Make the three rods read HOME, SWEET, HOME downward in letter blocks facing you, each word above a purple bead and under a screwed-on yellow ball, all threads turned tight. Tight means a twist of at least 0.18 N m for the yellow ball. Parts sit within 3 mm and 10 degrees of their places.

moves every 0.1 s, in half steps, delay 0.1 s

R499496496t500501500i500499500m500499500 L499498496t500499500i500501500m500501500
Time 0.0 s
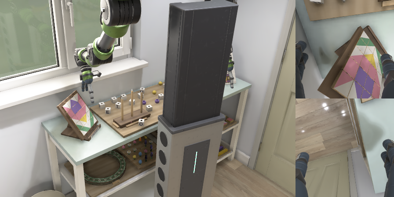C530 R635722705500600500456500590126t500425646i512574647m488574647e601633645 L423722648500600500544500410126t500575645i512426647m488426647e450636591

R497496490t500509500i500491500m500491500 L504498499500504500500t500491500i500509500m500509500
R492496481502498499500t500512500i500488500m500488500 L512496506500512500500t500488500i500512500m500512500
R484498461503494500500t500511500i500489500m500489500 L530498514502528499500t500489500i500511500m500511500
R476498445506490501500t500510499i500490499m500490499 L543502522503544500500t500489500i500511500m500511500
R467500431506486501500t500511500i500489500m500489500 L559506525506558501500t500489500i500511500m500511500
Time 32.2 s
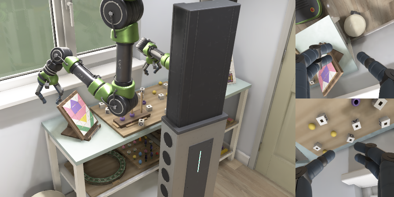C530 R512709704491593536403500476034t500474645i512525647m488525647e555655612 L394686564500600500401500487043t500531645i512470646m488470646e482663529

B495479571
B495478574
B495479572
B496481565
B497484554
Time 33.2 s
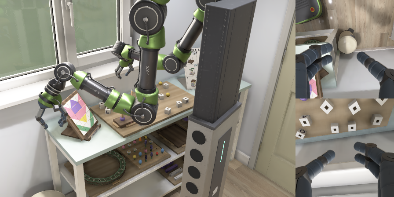C530 R471709690479593530417500444034t500474645i512525647m488525647e542655619 L409686518499600500411499454043t500531645i512470646m488470646e504663514

hold
hold
hold
hold
R503504500 L503504500
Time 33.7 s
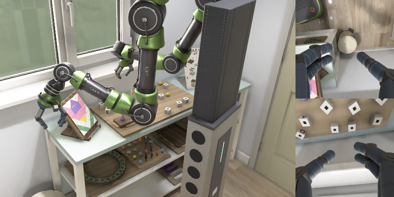C530 R471709690479593530417500444034t500474645i512525647m488525647e542655619 L409686518500600500411499454043t500531645i512470646m488470646e504663514

R502516499e498516501 L502516499e497518500
R502532499e498534501 L502534499e497536500
R502550499e498550501 L502550499e497550500
R502562499e498552501 L502560499e502554499
R503562500e497552503 L503562500e503552500
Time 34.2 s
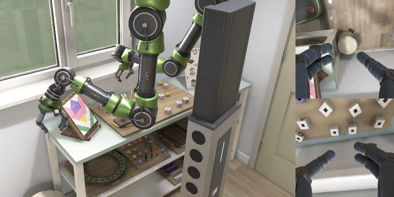C530 R471715690479593530417500444034t500474645i512525647m488525647e542660619 L409692518500600500411500454043t500531645i512470646m488470646e504668514

R503558500e498550501 L503558500e500552500
R503550500e498550501 L503552500e498552501
R502548499e498550501 L502548499e497552500
R502548499e498550501 L502548499e497552500
R502550499e498550501 L502548499e497552500
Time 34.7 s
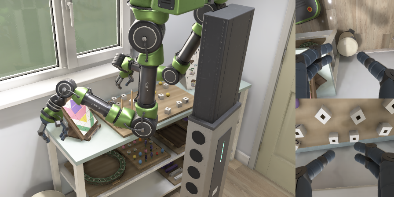C530 R471728690479593530417500444034t500474645i512525647m488525647e542671619 L409705518500600500411499454043t500531645i512470646m488470646e504679514

R502550499e498550501 L503548500e497552500
R502548499e498550501 L503548500e497552500
R502548499e498550501 L503548500e497552500
R503542500e498550501 L502542499e496552501
R503530500e498542501 L502530499e493544501
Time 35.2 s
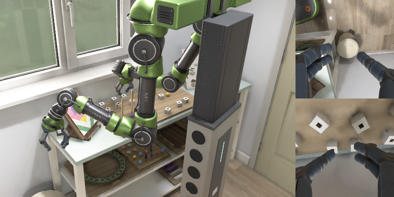C530 R471739690479593530417500444034t500474645i512525647m488525647e542682619 L409715518500600500411499454043t500531645i512470646m488470646e504690514

hold
hold
hold
hold
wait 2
R493500503t500495500i500505500m500505500
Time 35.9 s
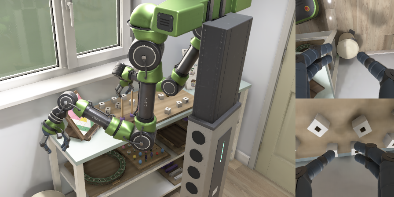C530 R471741690479593530417500444034t500474645i512525647m488525647e542688619 L409718518500600500411499454043t500531645i512470646m488470646e504695514

R482500509
R461504522i500505500
R444512530
R434522536501500502500
R438532535
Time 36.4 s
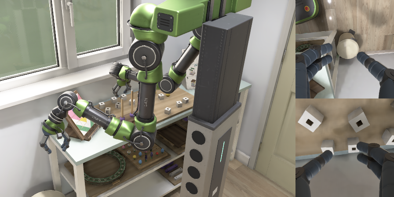C530 R465742693479593530417500444043t500469645i512529647m488530647e536684622 L409718518500600500411499454043t500531645i512470646m488470646e504695514

R455532527
R473526514
R489516506
hold
hold
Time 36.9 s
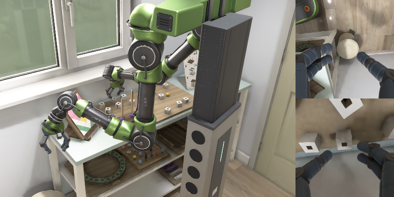C530 R455749698479593531417500444044t500469645i512530647m488530647e525676628 L409718518500600500411500454043t500531645i512470646m488470646e504695514

hold
hold
R502506499
R503516497
R503524497
R504528499
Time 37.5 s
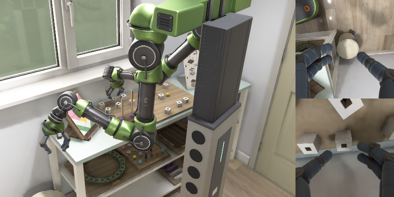C530 R455750698479593531417500444044t500469645i512530647m488530647e525676629 L409718518500600500411500454043t500531645i512470646m488470646e504695514

R503528500
R503524500
R502518499
R502510499
hold
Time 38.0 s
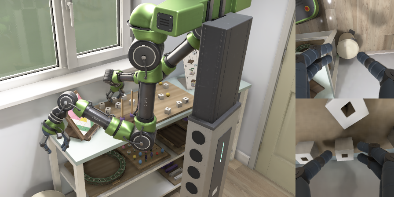C530 R455756698479593531417500444044t500469645i512530647m488530647e523674630 L409718518500600500411499454043t500531645i512470646m488470646e504695514

hold
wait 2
R504502499500502500500t500504500i500495500m500496500
R504502499500504500500t500505500i500494500m500495500
R503502500m500495500
Rt500504500i500494500m500495500
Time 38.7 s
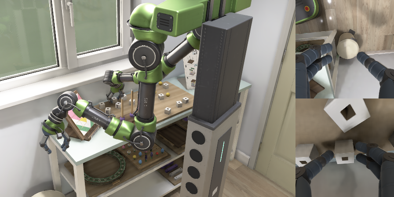C530 R455757698479593531417500445037t500473645i512526647m488527647e522673630 L409718518500600500411499454043t500531645i512470646m488470646e504695514

Rt500504500m500495500
Rt500503499i500497499m500497499
R503494497t500513496i500490497m500490497
R503490497t500521492i500483494m500484495
R505478496500502503500t500522492i500482494m500483495
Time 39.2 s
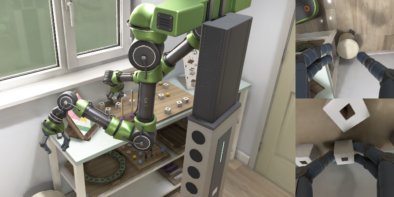C530 R455757698480593531416500445027t500477644i512521646m488522646e521673630 L409718518500600500411500454043t500531645i512470646m488470646e504695514

R506464495499506508500t500520493
R517442483498520523500t500518493i500484494m500485495
R527420470495536538500t500515494i500485495m500486495
R542412456489552556500t500514495i500486496m500487496
R550412447484562569500i500487496m500488496
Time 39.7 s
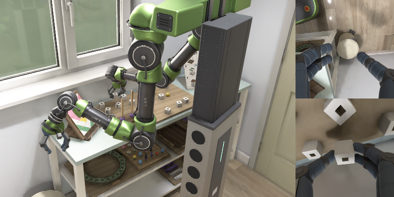C530 R458746695470590533411486457026t500478644i512521646m488521646e530680626 L409718518500600500411500454043t500531645i512470646m488470646e504695514

R556418442478566577500t500514496
R556420442470566581500t500513496
R555420440462562580500
R553418442452558577500
R555418440444556574500i500488496m500489497
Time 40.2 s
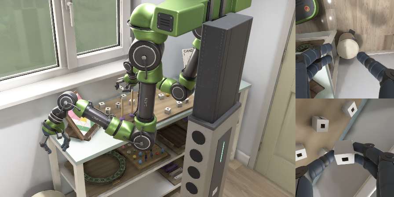C530 R468728683441571538425434507026t500478644i512521646m488521646e554692614 L409718518500600500411500454043t500531645i512470646m488470646e504695514

R555416440436552570500t500513496
R555416440429550565500
R555416440424546562500
R553416442417542557500
R553416442412540551500
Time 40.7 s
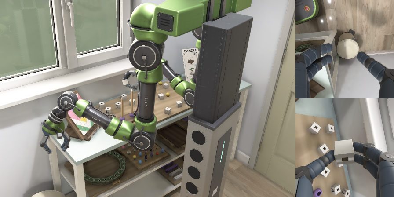C530 R479710670423555533475427564026t500478644i512521646m488521646e571695603 L409718518500600500411499454043t500531645i512470646m488470646e503695514

R551416443409538543500
R551420443405536536500
R550442444406538524500
R548472445411538508500t500512497i500489497m500490497
R544520446429534488500
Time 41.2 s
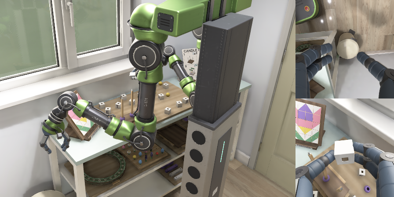C530 R490694657417552521514482597026t500478644i512521646m488521646e577695594 L409718518500600500411499454043t500531645i512470646m488470646e503695514

R540560444449528472500
R536588437466520458500t500511496
R532598425474516449500t500510497i500490497m500491497
R526596415475514441500t500509497i500491497m500492497
R521592408473516435500
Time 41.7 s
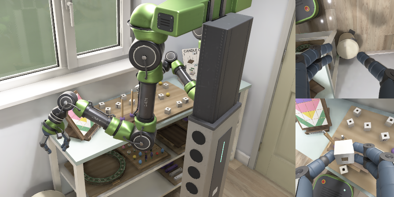C530 R498709644438577514533509594026t500478645i512521647m488521646e584694585 L409718518500600500411499454043t500531645i512470646m488470646e503695514

R518588411473518429500
R514586419476518426500t500510497
R509572438482514430500t500512496i500490497m500491497
R506556459484510439500
R502532480489506458500
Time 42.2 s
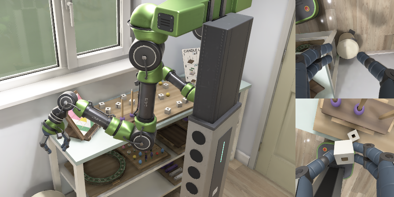C530 R503728626486599504548503588026t500477645i512521646m488521646e587694589 L409718518500600500411499454043t500531645i512470646m488470646e503695514

Rm500490497
Rt500512496i500489496
R503498497
hold
Rt500513496
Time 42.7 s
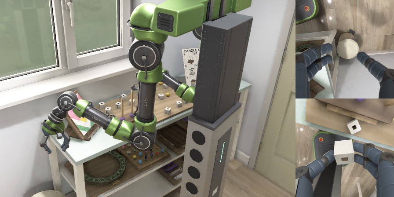C530 R503731625500600500550500587026t500478645i512521646m488521646e582695594 L409718518500600500411499454043t500531645i512470646m488470646e503695514

R500490500e498492501 L502490499e498492501
R501474502e498476501 L500474500e500476500
R503454500e498460501 L502454499e498458501
R504444499e498450501 L503442500e497450500
R503444497e498448501 L504442499e497448500
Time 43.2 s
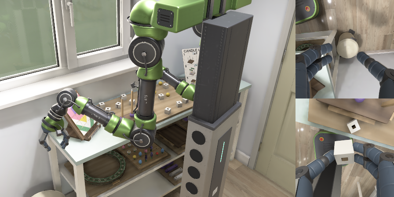C530 R503726625500600500549500587026t500478645i512521646m488521646e582692594 L409713518500600500411499454043t500531645i512470646m488470646e503692514

R502452499e500448500 L503452500e502448499
R500470500e500462500 L502470499e503462500
hold
hold
hold
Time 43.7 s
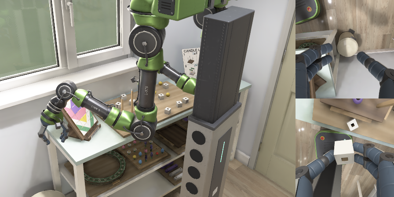C530 R503718625500600500549500587026t500478645i512521646m488521646e582682594 L409706518500600500411500454043t500531645i512470646m488470646e503683514

hold
R502486499501500504500
R500474500501502507500
R487458506499506506500
R472450513494510502500
R451450522488516494500
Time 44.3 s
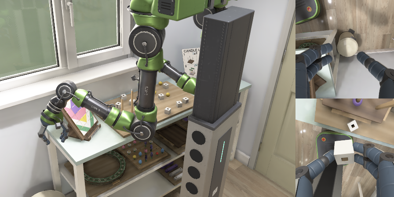C530 R502715625497600500550501586026t500478645i512521646m488521646e582682594 L409706518500600500411499454043t500531645i512470646m488470646e503683514

R436458529483522488500
R424468533481526482500
R418476536480528478500
R418484536478528476500
R422492535480528475500
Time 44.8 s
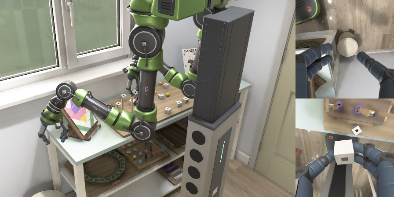C530 R488707631505599489564505577026t500478645i512521646m488521646e564682606 L408706518500600500411499454043t500531645i512470646m488470646e503683514

R431502530483524475500
R441510525485520476500
R458516518488514479500
R473518511492508484500
hold
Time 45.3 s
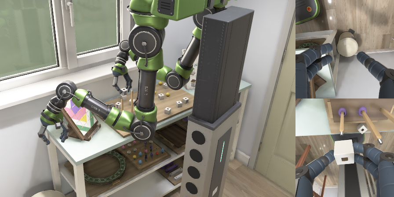C530 R474707637521594473577501564026t500478645i512521646m488521646e546677618 L409706518500600500411499454043t500531645i512470646m488470646e504683514

R498506501
R503500500500500500500
hold
hold
R500504500500504500500
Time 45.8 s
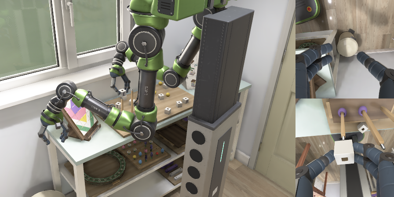C530 R472709637524593471578499563026t500478645i512521646m488521646e544676619 L409706518500600500411499454043t500531645i512470646m488470646e504683514

R501510502500506503500
R503516500
R503518500500504503500
R503520500
R503522500
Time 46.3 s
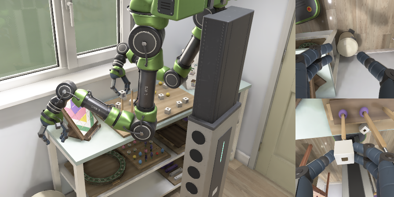C530 R472712638522593470579500561026t500478645i512521646m488521646e545676619 L409706518500600500411499454043t500531645i512470646m488470646e504683514

R503522500
R502518499
R502516499
R502516499
R503524500
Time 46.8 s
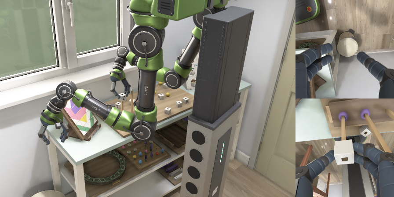C530 R472716638522593470580500561026t500478645i512521646m488521646e546676618 L409706518500600500411500454043t500531645i512470646m488470646e504683514

R503532500
R503544500
R503556500
R502574499
R502588499
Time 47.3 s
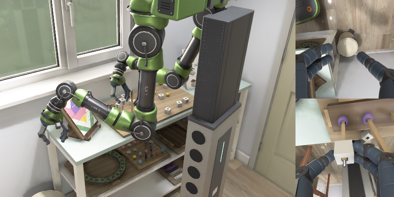C530 R472725638523593470580500561026t500478645i512521646m488521646e546677618 L409706518500600500411499454043t500531645i512470646m488470646e504683514

R502590499
R503580500
R503560500
R503542500
R502528499
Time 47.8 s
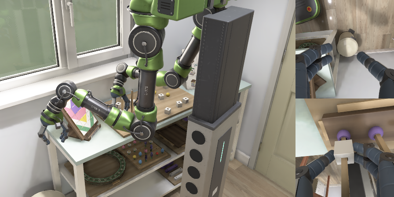C530 R472742638523593470580500561026t500478645i512521646m488521646e545676618 L409706518500600500411499454043t500531645i512470646m488470646e504683514

R502518499
R502512499
hold
R503502500
hold
